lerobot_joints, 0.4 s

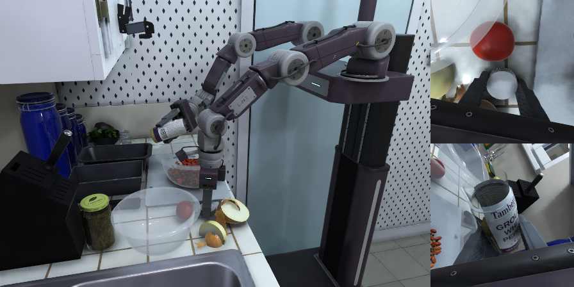R joints -6 90 60 129 57 -51, 670 51 181, 65 73 -21, 34 -2 94, 50. L joints 10 96 33 2 48 154, 571 274 17, 7 -1 -100, -25 -97 0, 47. Torso joints 913. Camera 704 1006 528, -20 -90 -38, -98 21 0
{"right_j1.pos": -6.3, "right_j2.pos": 89.7, "right_j3.pos": 60.3, "right_j4.pos": 128.6, "right_j5.pos": 56.8, "right_j6.pos": -50.9, "right_grip.pos": 45, "left_j1.pos": 10.3, "left_j2.pos": 95.7, "left_j3.pos": 32.6, "left_j4.pos": 1.9, "left_j5.pos": 47.9, "left_j6.pos": 154.2, "left_grip.pos": 43, "t1.pos": 913.3}

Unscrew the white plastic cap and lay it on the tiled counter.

{"right_j1.pos": -6.3, "right_j2.pos": 90.6, "right_j3.pos": 57.9, "right_j4.pos": 127.9, "right_j5.pos": 56.0, "right_j6.pos": -51.2, "right_grip.pos": 36, "left_j1.pos": 10.4, "left_j2.pos": 96.5, "left_j3.pos": 31.5, "left_j4.pos": 2.0, "left_j5.pos": 48.1, "left_j6.pos": 154.1, "left_grip.pos": 34, "t1.pos": 913.0}
